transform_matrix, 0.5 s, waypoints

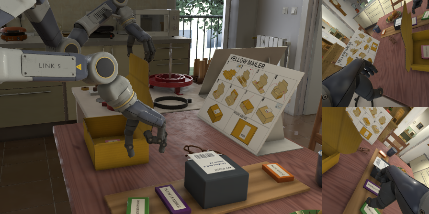R 273 -243 878, 0 0 -100, 98 -20 0, 40, tips 15 9 124, 15 85 125, 6 44 74, -10 40 66, -22 39 59. L 522 260 1005, -2 3 -100, -50 86 3, 47, tips 15 -16 124, 21 -78 125, 4 -78 125, -13 -78 122, -28 -80 110. Base. Camera -99 -899 1219, 51 81 -30, 85 -53 1
right matrix: 0.201 0.980 -0.004 0.273 0.980 -0.201 0.000 -0.243 -0.001 -0.004 -1.000 0.878; gripper: 0.040; thumb: 0.015 0.009 0.124; index: 0.015 0.085 0.125; middle: 0.006 0.044 0.074; ring: -0.010 0.040 0.066; little: -0.022 0.039 0.059
left matrix: -0.866 -0.501 -0.016 0.522 -0.501 0.865 0.031 0.260 -0.001 0.035 -0.999 1.005; gripper: 0.047; thumb: 0.015 -0.016 0.124; index: 0.021 -0.078 0.125; middle: 0.004 -0.078 0.125; ring: -0.013 -0.078 0.122; little: -0.028 -0.080 0.110
base: 0.000 0.000 0.000

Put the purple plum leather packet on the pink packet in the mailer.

right matrix: 0.201 0.980 -0.005 0.302 0.980 -0.201 0.000 -0.308 -0.001 -0.005 -1.000 0.838; gripper: 0.041; thumb: 0.015 0.010 0.124; middle: 0.006 0.044 0.075; ring: -0.010 0.040 0.065; little: -0.021 0.040 0.059
left matrix: -0.865 -0.501 -0.014 0.522 -0.501 0.865 0.032 0.260 -0.004 0.034 -0.999 1.005; index: 0.021 -0.077 0.126
base: 0.001 0.000 0.000
